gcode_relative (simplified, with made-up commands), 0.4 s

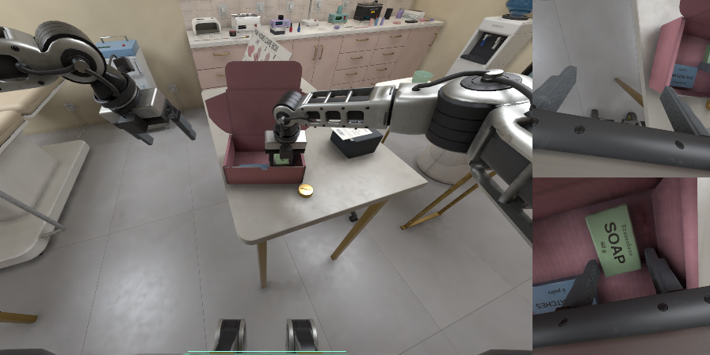R 550 -51 21, 21 0 -98, 2 -100 0, 58. L 490 238 162, 34 -17 -93, -4 -99 16, 107. Base. Head 0 49. Camera 118 0 434, 66 0 -75, 0 -100 0

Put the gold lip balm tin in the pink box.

T1 G91 G1 X-0.2 Y0.0 Z52.6
